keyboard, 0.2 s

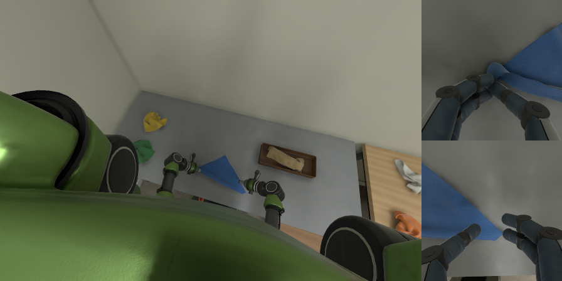R 218 945 141, -1 98 19, 95 7 -31, 28, tips 0 -23 145, 12 22 147, -12 22 147. L -101 993 243, 12 98 14, 95 -7 -30, 0, tips 0 6 146, 12 -6 147, -12 -5 147. Base. Head 18 66. Camera 1823, 0 91 41, 100 0 0

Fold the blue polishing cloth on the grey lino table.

R> a3 r2 w7 x1
